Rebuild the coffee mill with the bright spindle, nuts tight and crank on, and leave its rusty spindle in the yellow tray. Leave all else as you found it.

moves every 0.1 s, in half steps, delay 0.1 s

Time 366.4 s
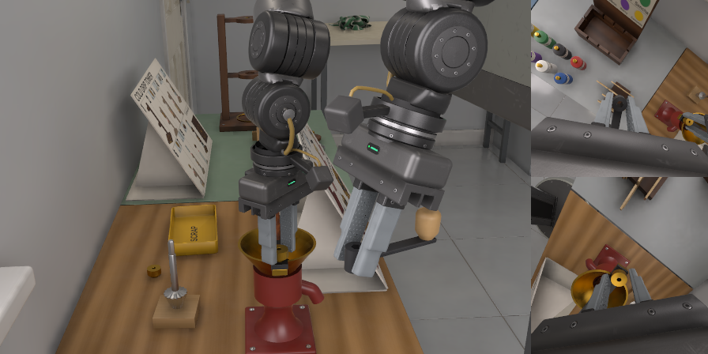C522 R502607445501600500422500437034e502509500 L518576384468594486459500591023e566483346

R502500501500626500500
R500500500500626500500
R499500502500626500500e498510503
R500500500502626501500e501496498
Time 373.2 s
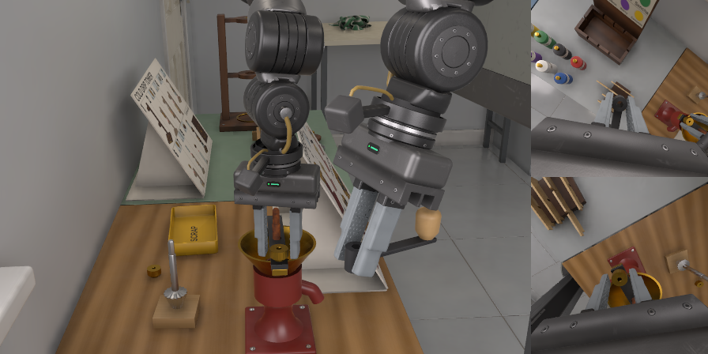C522 R502607445500600500410501543034e501514502 L518576384468594486459500591023e565483346

R502500501500624500500e501506498
R500498500500626500500e501498498
R501502503500628500500e501500498
R502500501500626500500e501498498
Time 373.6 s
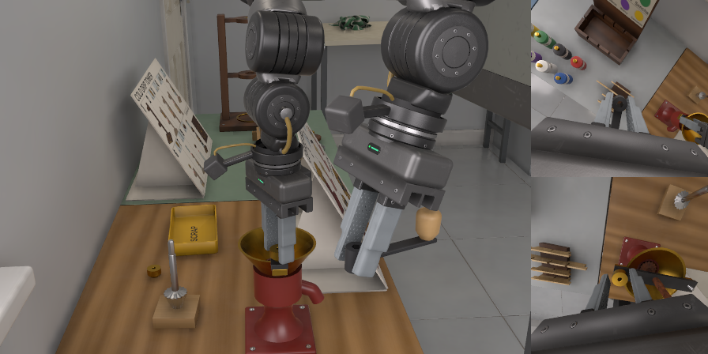C522 R502607446500600500477500597034e501514502 L518576384468594486459500591023e566483346

R502498501500626500500e500500500
R500498500500626500500e500502500
R500500500500626500500e501500498
R500500500500624500500e499500502
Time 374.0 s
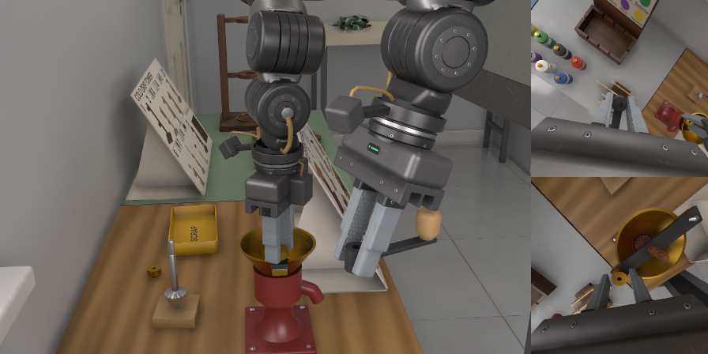C522 R502607446500600500561500579034e501514502 L518576384468594486459500591023e566483346

R500500500500626500500e500498500
R500500500500628500500e499498502
R500500500500600500465e501496498
R502500501500552500500
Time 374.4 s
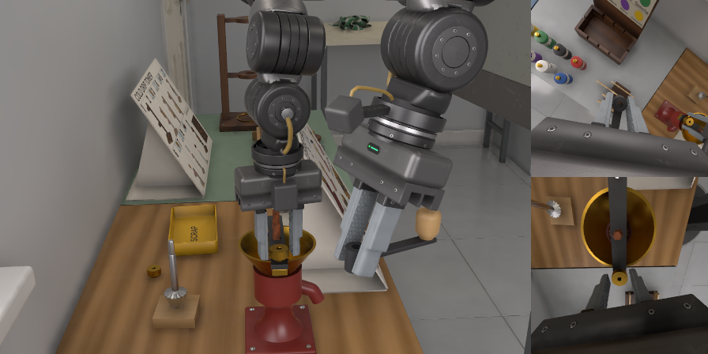C522 R502607446500600500600500507034e501514502 L518576384468594486459500591023e566483346

hold
hold
hold
hold
R500500500500472500500
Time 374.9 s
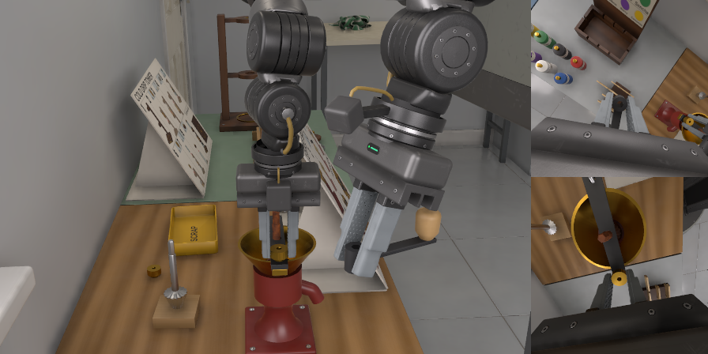C522 R502607446500600500600500500024e501514502 L518576384468594486459500591023e566483346

R500498500501426498500
R500498500500390500500e508468491
R500500500500376500500
R500498500500374500500
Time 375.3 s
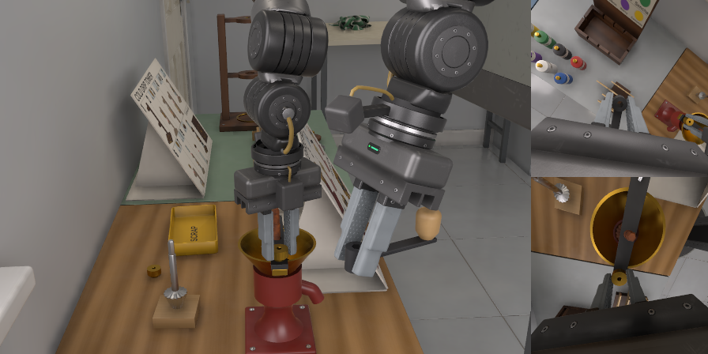C522 R502607446500600500579500562024e503509500 L518576384468594486459500591023e566483346

R499498502500372500500e515464486
R499498502500374500500e511470491
R499498502500374500500e507484493
R500498500500376500500e501498498
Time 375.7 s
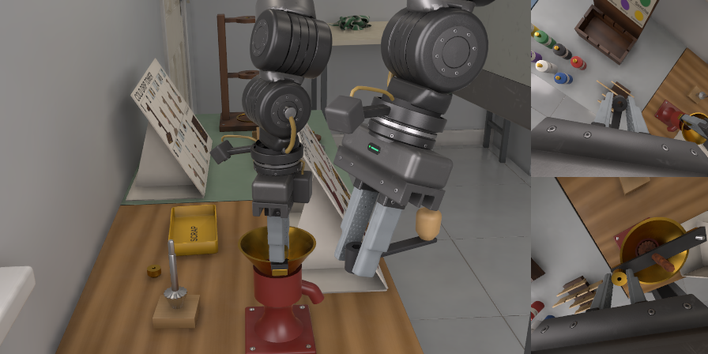C522 R502607446501600500500500600024e505504498 L518576384468594486459500591023e566483346

R500498500499374502500e499500502
R500498500499374502500e501498498
R498498499500374500500e501498498
R500498500500374500500e498502503
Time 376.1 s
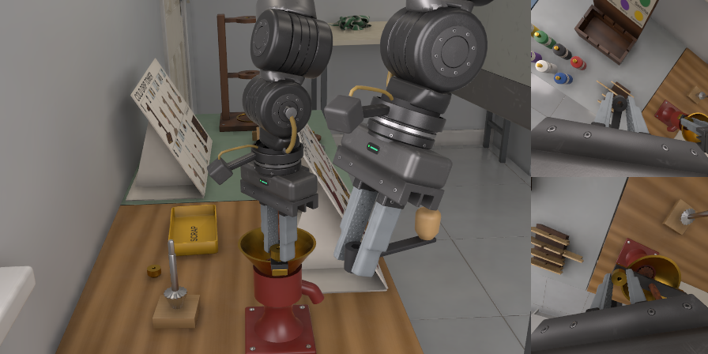C522 R502607446500600500422500563024e505504498 L518576384468594486459500591023e566483346

R500498500500372500500
R500498500500374500500e502498497
R500498500500374500500e499502502
R500498500500376500500e499502502
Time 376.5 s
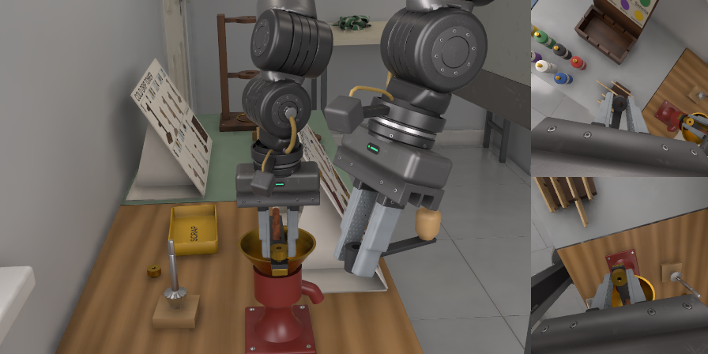C522 R502607446500600500402500478024e505504498 L518576384468594486459500591023e566483346

R500498500500374500500e500498500
R501498498500374500500e499502502
R501498498500374500500
R501498498498376499500
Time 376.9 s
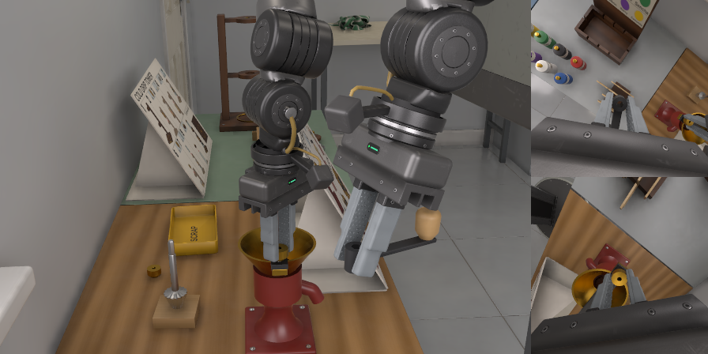C522 R502607446500600500456500410024e505503498 L518576384468594486459500591023e566483346

R501498498500374500500
R500498500500400500500
R500498500500446500500
hold
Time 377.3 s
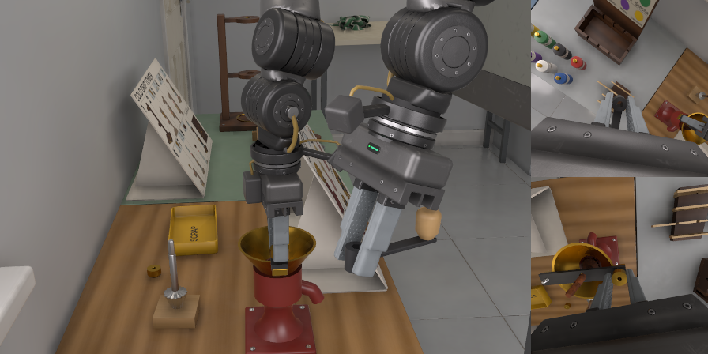C522 R502607446500600500522500402024e508498495 L518576384468594486459500591023e566483346

hold
hold
R502498501500500500510
hold
hold
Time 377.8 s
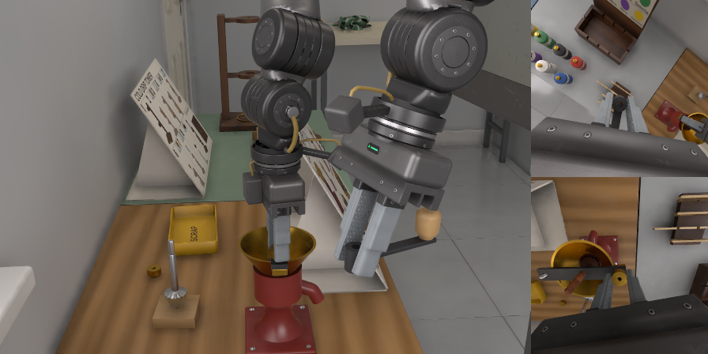C522 R502607446500600500523500403026e508498495 L518576384468594486459500591023e566483346

hold
R500500500500528500500
R500500500500574500500
R500502500500610500500
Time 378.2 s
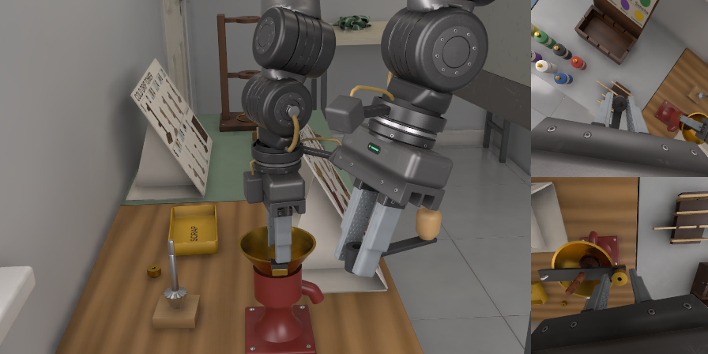C522 R502607446500600500509500400034e507500496 L518576384468594486459500591023e566483346

R499502502500624500500
R502500501500624500500
R500498500500626500500
R500500500500624500500
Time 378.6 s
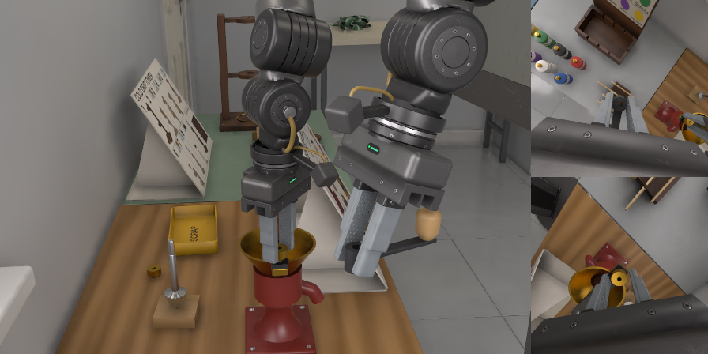C522 R502607446500600500430500429034e503507499 L518576384468594486459500591023e566483346

R500502500500624500500
R502500501500624500500
R500500500500624500500
R500500500500624500500e497514505
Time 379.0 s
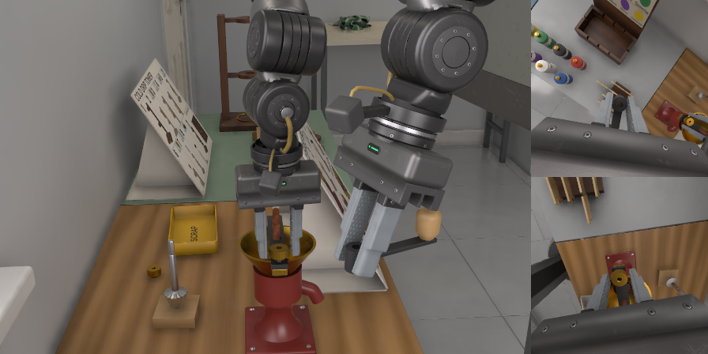C522 R502607446501600500400501510034e501514502 L518576384468594486459500591023e566483346

R502500501500626500500e499504502
R502498501502626501500e500494500
R500500500502624501500e501492498
R500500500500624500500e500500500
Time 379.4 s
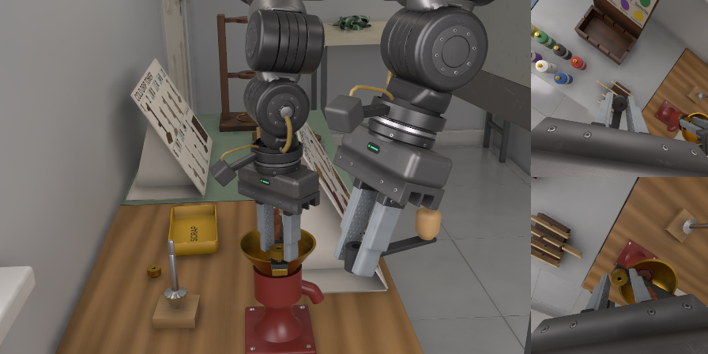C522 R502607446500600500445500584034e501514502 L518576384468594486459500591023e566483346

R500500500500626500500e499498502
R500500500500626500500e499500502
R500500500500624500500e500498500
R502500501500624500500e499502502
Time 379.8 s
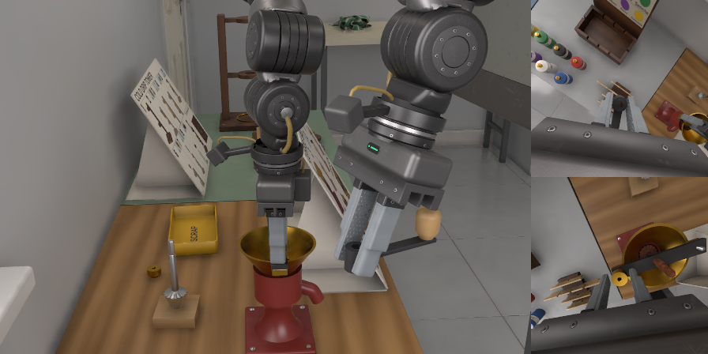C522 R502607446500600500531500595034e501514502 L518576384468594486459500591023e566483346

R500498500500624500500e499500502
R500500500500624500500e500498500
R500500500500626500500e499500502
R502500501501624498500e500498500
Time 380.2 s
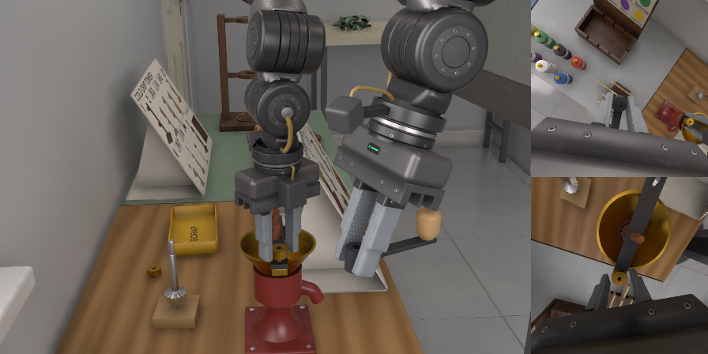C522 R502607446500600500593500536034e501514502 L518576384468594486459500591023e566483346

R502500501501624498500e499500502
R500498500500626500500e500500500
R500500500500624500500
R499500502500600500465
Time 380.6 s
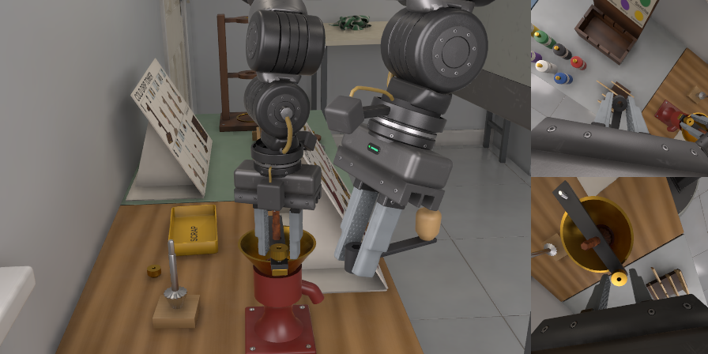C522 R502607446500600500587500450034e501515502 L518576384468594486459500591023e566483346

R499500502500550500500
R500500500
R503500499500502500500
R502500501
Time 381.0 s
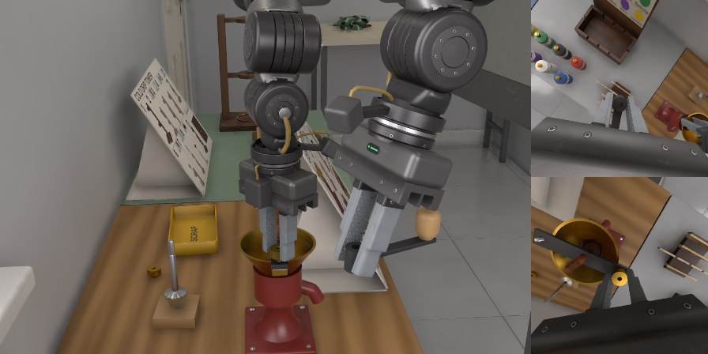C522 R502607446500600500565500424025e501517502 L518576384468594486459500591023e566483346

hold
hold
hold
R502500501500450500500e503480495
R502500501500400500500
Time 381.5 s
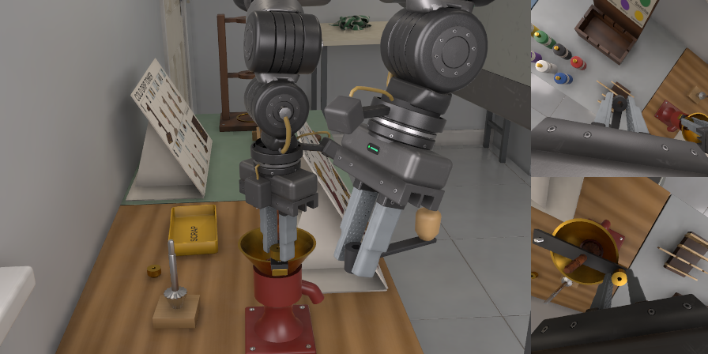C522 R502607446500600500567500426024e501516502 L518576384468594486459500591023e565483346

R502500501500378500500
R502500501500374500500
R500500500500374500500e511468488
R500500500500374500500
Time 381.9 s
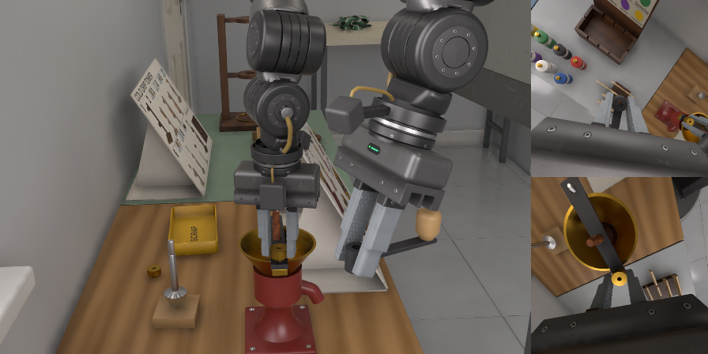C522 R502607446500600500600500502025e502509500 L518576384468594486459500591023e565483346

R500500500500376500500
R500500500500376500500
R499500502500376500500
R499500502500374500500e505490496
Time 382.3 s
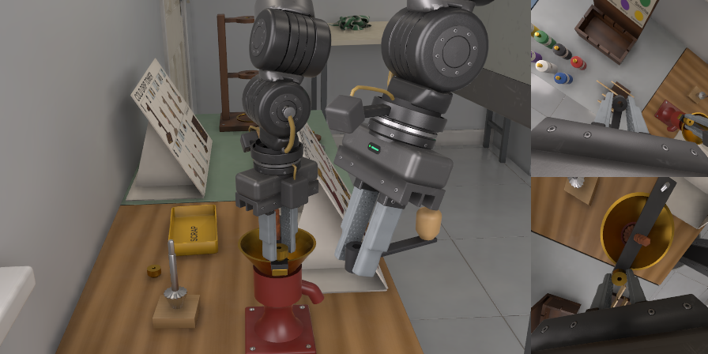C522 R502607446501600500561500579025e505504498 L518576384468594486459500591023e565483346

R499500502500374500500e501496503
R500500500500376500500e499502502
R500500500499376502500e498502503
R500500500500374500500e499502502
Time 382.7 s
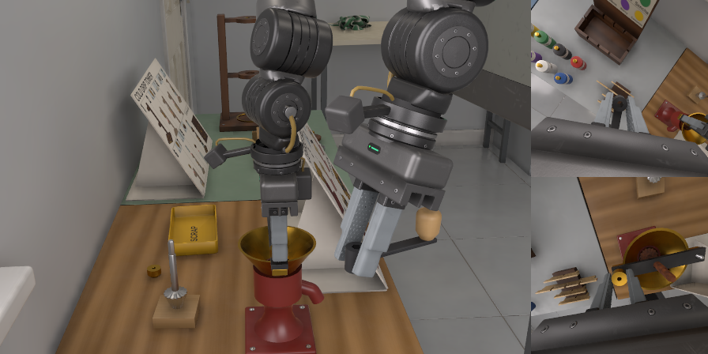C522 R502607446500600500477500597024e505504498 L518576384468594486459500591023e566483346

R500500500500374500500e500500500
R500500500500376500500e500498500
R500500500500374500500e501498498
R500500500500374500500e500500500
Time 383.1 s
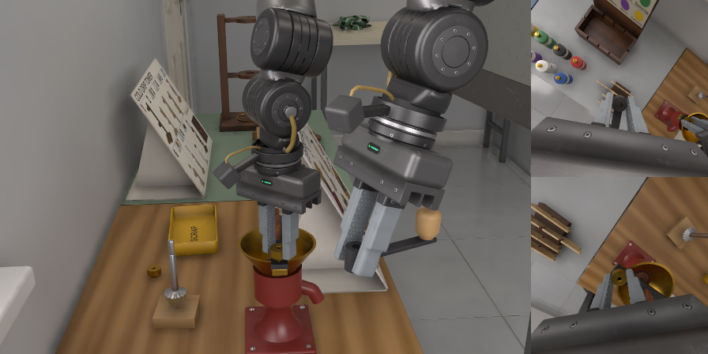C522 R502607446500600500410500543024e505503498 L518576384468594486459500591023e566483346

R500500500500374500500e499502502
R500500500500376500500e500500500
R500500500500374500500e500500500
R500500500500374500500e499502502
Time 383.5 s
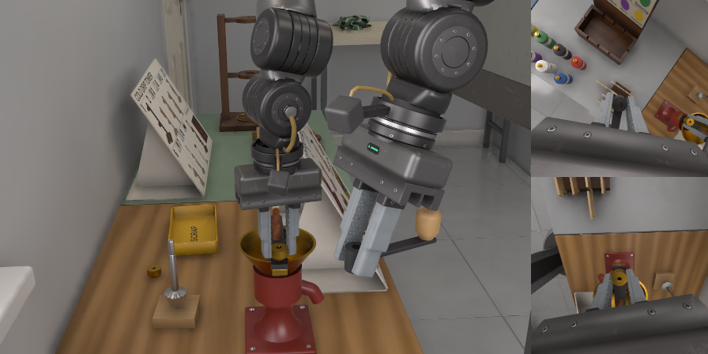C522 R502607446500600500410500457024e505503498 L518576384468594486459500591023e566483346

R501498498500374500500
R500496500500374500500
R500494500500376500500
R502494501500384500500
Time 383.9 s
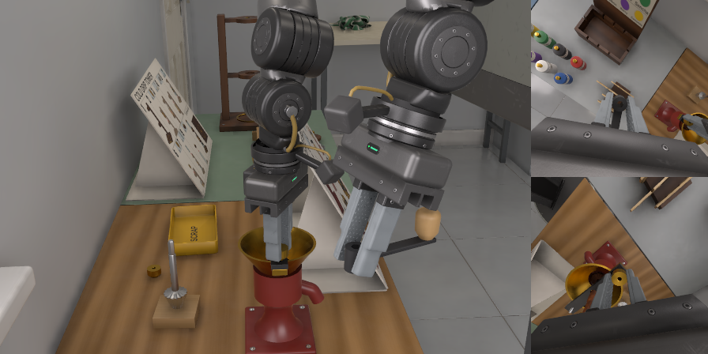C522 R502606446500600500477500403024e507499496 L518576384468594486459500591023e566483346

R500494500500424500500
R500498500500470500500
hold
R500500500500500500500
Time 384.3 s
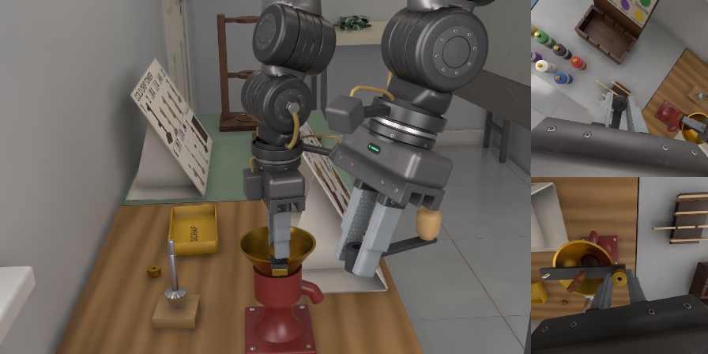C522 R502606446500600500522500402024e508497495 L518576384468594486459500591023e566483346

hold
R502492501
R502482501
R509472497500508500500
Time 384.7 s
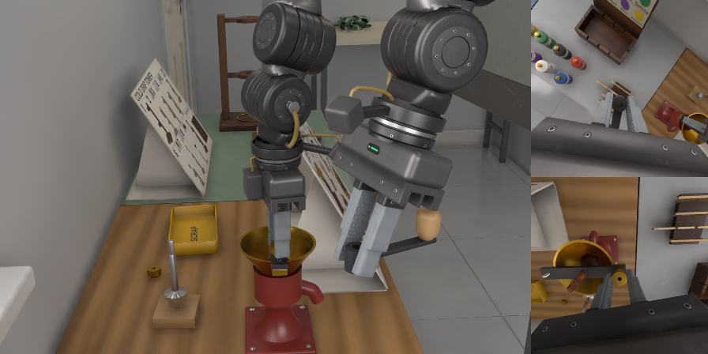C522 R502604446500600500522500402024e509495495 L518576384468594486459500591023e566483346

R526464491500520500500
R551480486500546500500
R578516481500580500500
R588558484500604500500e486582481
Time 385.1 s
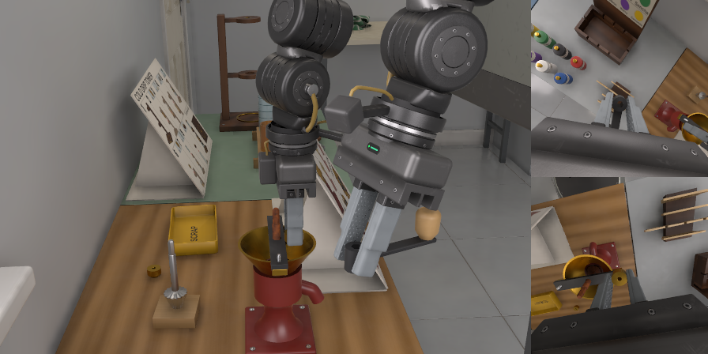C522 R512602443500600500489500401024e510495494 L518576384468594486459500591023e566483346

R576592498500610500500e477620487
R561612510500608500500e481628492
R552622516498606499500e491634496
R545622516500600500500e498642506
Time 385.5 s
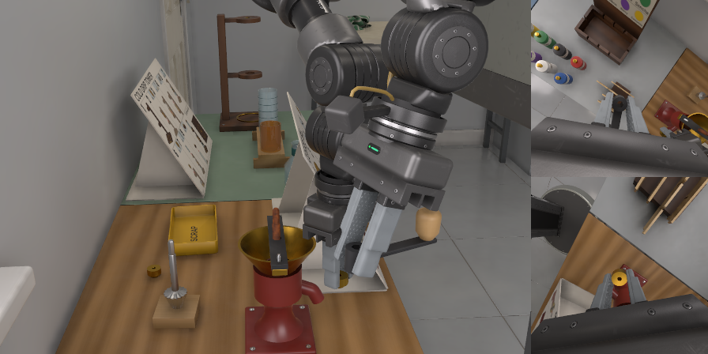C522 R525623443500600500423500436024e506521492 L518576384468594486459500591023e565483346

R540620515500592500500
R531606511499566502500e515614506
R518588505499534502500e518596510
R506564502500512500500e515570510
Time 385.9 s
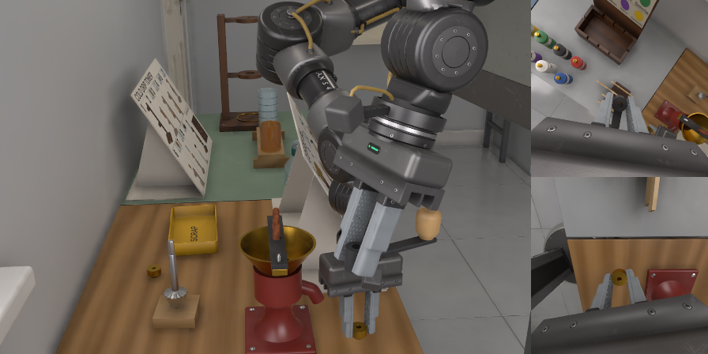C522 R532645446500600500402500479024e509546493 L518576384468594486459500591023e566483346

R501540503e511536502
R499520502499500502519
R502508501
hold
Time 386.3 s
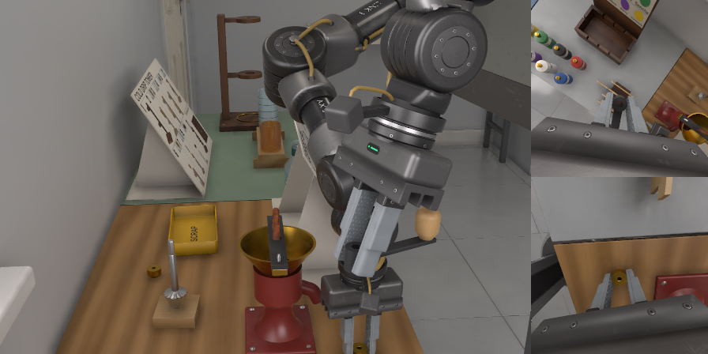C522 R532651446500600500402500481030e510551494 L518576384468594486459500591023e566483346

hold
R500500500
hold
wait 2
R500472500
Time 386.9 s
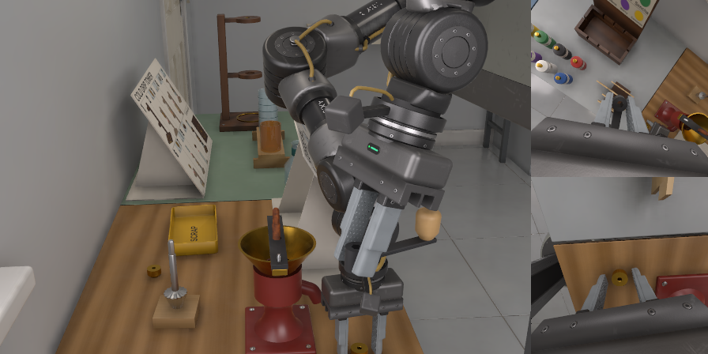C522 R532651446500600500402500481043e510551494 L518576384468594486459500591023e566483346

R500442500
R500410500
R499392502498502499500
R489376505496502499500
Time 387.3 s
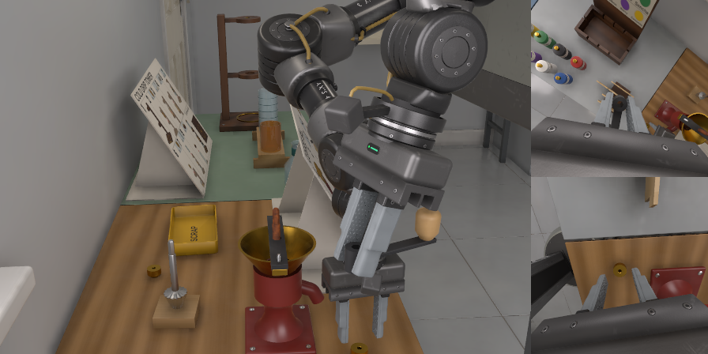C522 R532638446500600499402500481043e506540495 L518576384468594486459500591023e566483346

R476372508496504499500e472390524
R456376511493504500500e468382541
R437386515491504499500e467400562
R416398518488506497500e467426581
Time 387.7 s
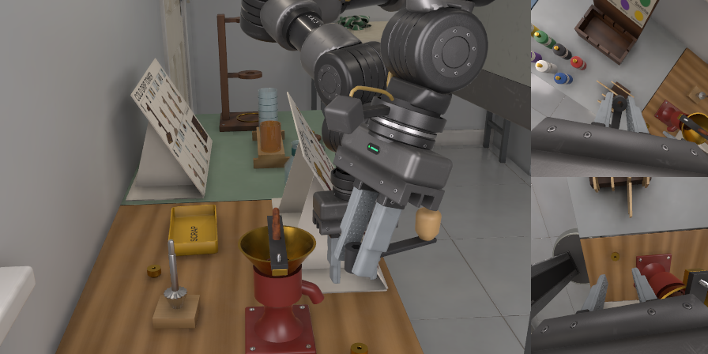C522 R526613447499600494401499483043e500519503 L518576384468594486459500591023e566483346

R402410523485508497503e468438597
R402424535478510497500
R410438548472514495500
R443488556469514496500
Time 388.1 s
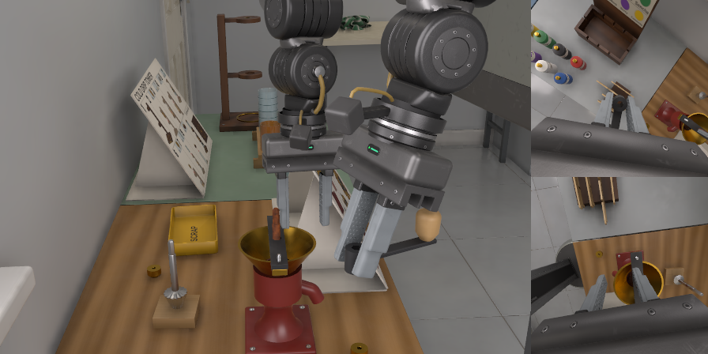C522 R506595453501598481401499489046e494509527 L518576383468594486459500591023e566483346

R476542554472512495500
R496572534482508498500
R499576512
R501558498
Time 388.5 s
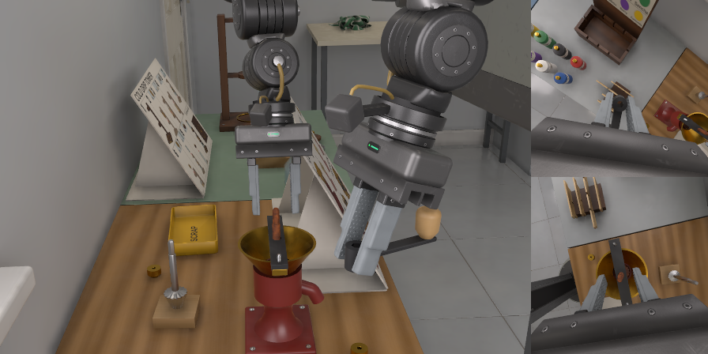C522 R501602462501594466400500497046e491522543 L518576384468594485459500591023e566483346

R501538498
R502520501
R501512503500500500460
R502504501500500500460
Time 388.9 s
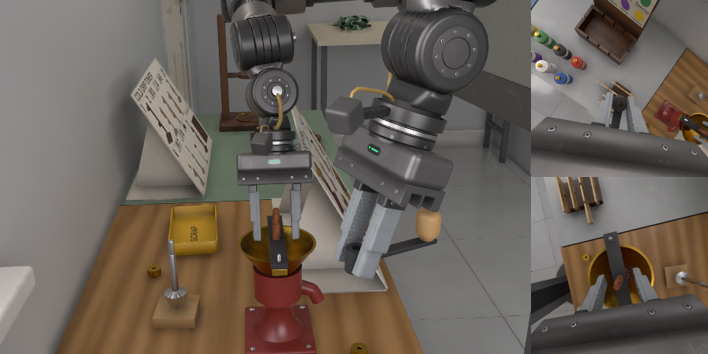C522 R501610462501594466400500497046e491527543 L518576384468594486459500591023e566483346

R501502498500500500460
R501500498500500500460
R500500500500500500472
hold
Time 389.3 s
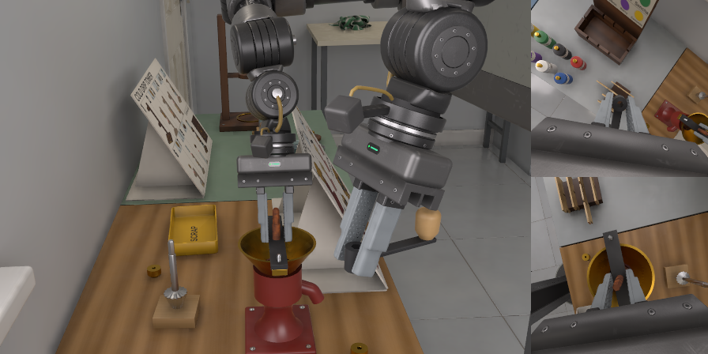C522 R501610462501594466400500497024e491527543 L518576384468594486459500591023e566483346

hold
hold
hold
hold
hold
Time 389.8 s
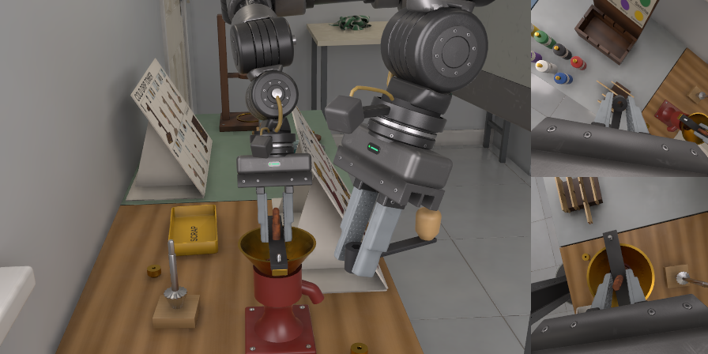C522 R501610462501594466400500497024e491527543 L518576384468594486459500591023e566483346

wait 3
R500488500
R500474500
R501462498
R502458501
R502450501
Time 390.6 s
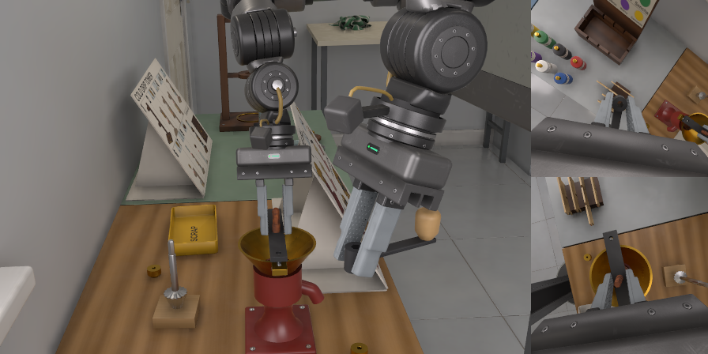C522 R501605462501594466400500497024e491522543 L518576384468594486459500591023e566483346

R499440502
R495434504501504498500
R485434512501512498500
R458454537506532499500
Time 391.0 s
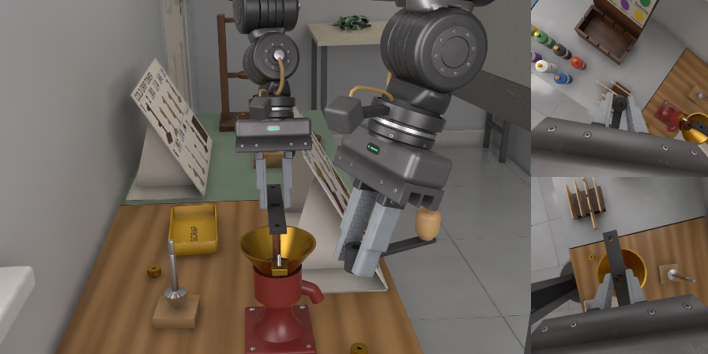C522 R500593462501594466400500499024e492513545 L518576384468594486459500591023e566483346

R430476564508552498500e505470542
R415494575508564498500e505482547
R411504578506568499500e505492542
R415526575506568499500
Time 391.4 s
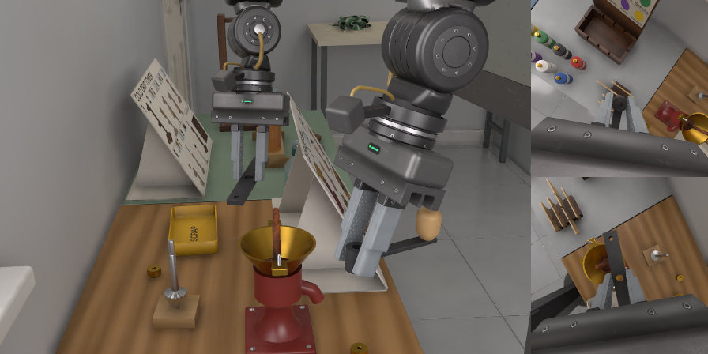C522 R486589475491596473406501535024e493510554 L518576384468594486459500591023e566483346

R421548570503566502500
R434580559502560504500
R446602548499552504500
R457616539499546504500
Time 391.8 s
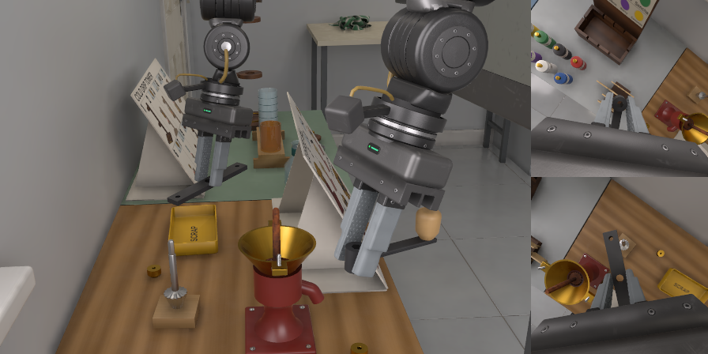C522 R471601488479596481432500573024e493520559 L518576384468594486459500591023e566483346

R465622534497544505500
R467622531496540507500
R469624532496540507500e509584497
R473616525497532505500e511576491
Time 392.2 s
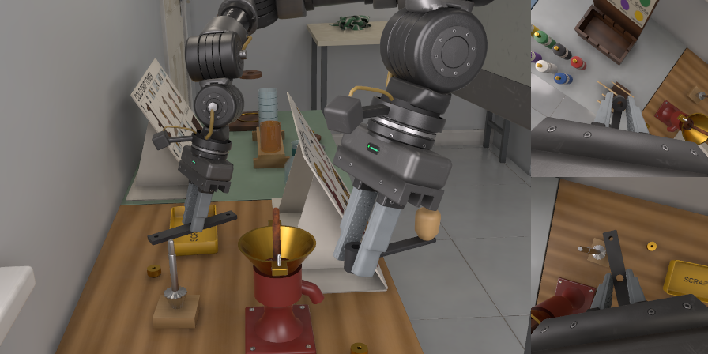C522 R463626495472595487457499590024e494537559 L518576384468594486459500591023e566483346

R480606518497524505500e512568489
R490588508498514503500e513562487
R499570502e511546488
R501546498
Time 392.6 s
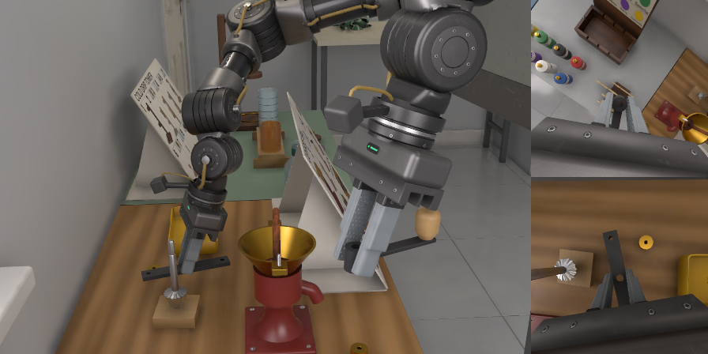C522 R459646499468594490472500596024e496549556 L518576384468594486459500591023e566483346

R503530499499498502522
R501512498
hold
hold
